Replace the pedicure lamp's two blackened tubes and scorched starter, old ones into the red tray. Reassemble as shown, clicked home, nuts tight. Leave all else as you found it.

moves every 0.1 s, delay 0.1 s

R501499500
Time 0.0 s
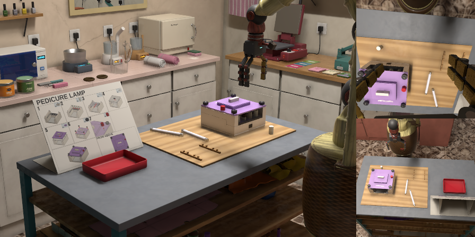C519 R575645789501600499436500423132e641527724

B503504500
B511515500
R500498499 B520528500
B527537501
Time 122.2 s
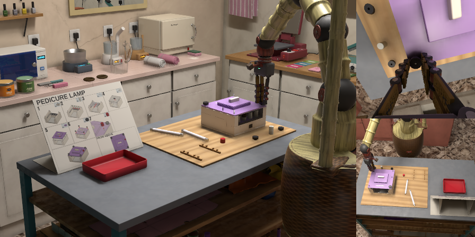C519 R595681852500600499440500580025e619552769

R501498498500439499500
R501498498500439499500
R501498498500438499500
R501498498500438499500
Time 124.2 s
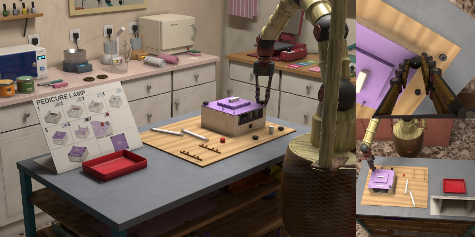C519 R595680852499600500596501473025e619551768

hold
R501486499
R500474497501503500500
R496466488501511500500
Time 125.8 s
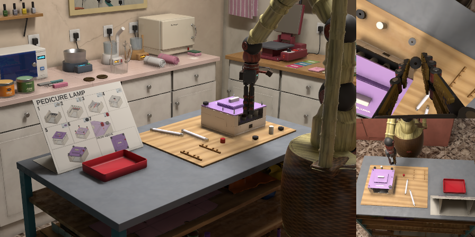C519 R574680805501600501463501407025e614538740

R491549480499548501500
R496546488500537502500
R499540493500524501500
R501528497500512501500
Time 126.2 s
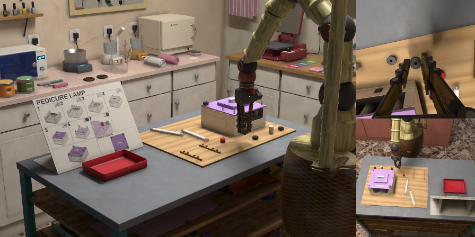C519 R570699796501600500415501448025e606546746

R501517499
R501508500
hold
hold
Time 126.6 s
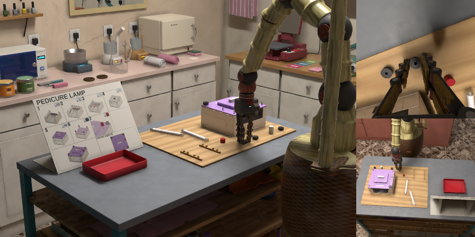C519 R570708796500600499410500457025e603550750

R501499499
hold
hold
hold
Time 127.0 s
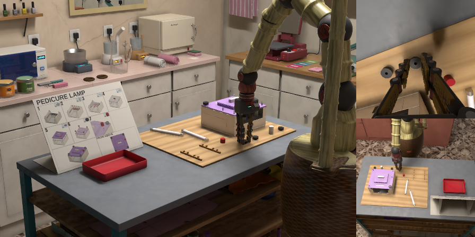C519 R570708796500600500410500457025e603550750

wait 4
R501498499500500500510
hold
hold
R500499500
hold
hold
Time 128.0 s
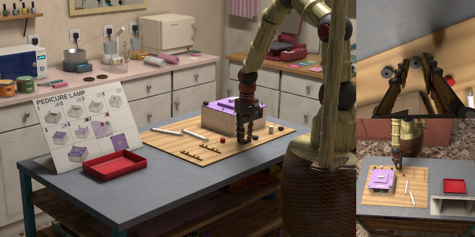C519 R570708796500600499410500457035e603550750

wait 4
R501499500
hold
hold
R501496500
R501486500
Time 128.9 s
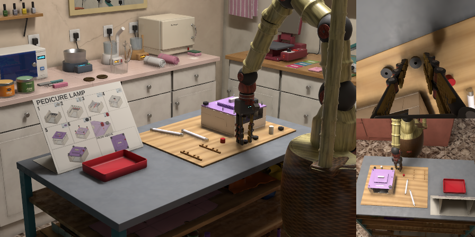C519 R570708796500600499410500457036e603550750

R501473500
R501460500
R500453500500501500500
R497449504500510500500
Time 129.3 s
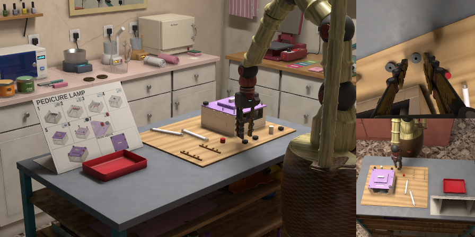C519 R570699796500600500410500457036e606545745

R492450510500521500500
R484456522500535500500
R478465532499546500500
R473474539499552500500
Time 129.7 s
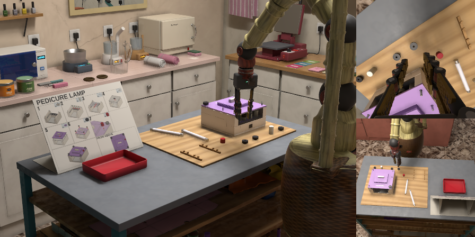C519 R565678802500600501400500491036e610538740

R471479542499554501500
R470484542500554501500
R470487542500553501500
R470491543500553500500
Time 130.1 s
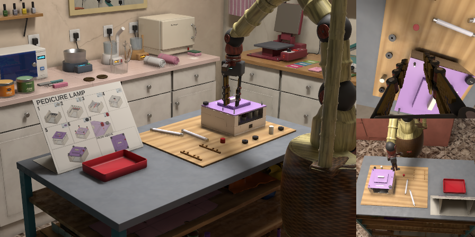C519 R553671819500600499421501562036e603543750

R469493544501553501500
R469497544501553501500
R469500543501553501500
R470506541501551501500
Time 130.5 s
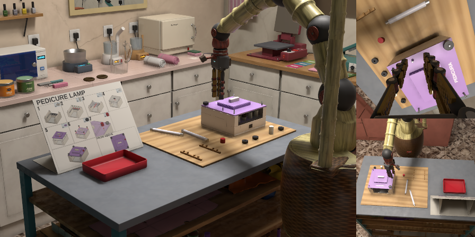C519 R542669835500600499475501597036e596551759

R473511537501545501500
R481516525501530501500
R490516514501516501500
R497510503
